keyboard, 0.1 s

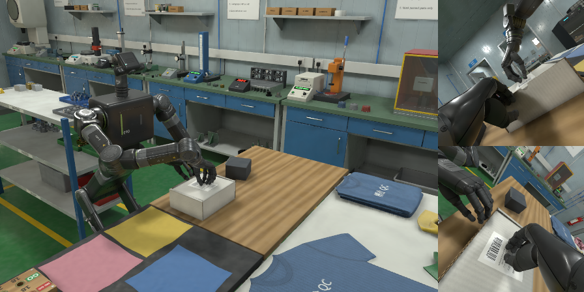R -68 737 1447, 3 100 0, 61 -2 79, 8, tips 15 36 124, 21 58 125, 4 59 125, -13 59 121, -27 60 109. L -132 768 1553, 57 70 -43, -56 71 42, 16, tips 15 -31 124, 21 -62 126, 4 -63 125, -13 -63 122, -28 -65 109. Base. Camera 1659, 0 36 93, 100 -1 0

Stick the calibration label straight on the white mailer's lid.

R> d2 s2 z5
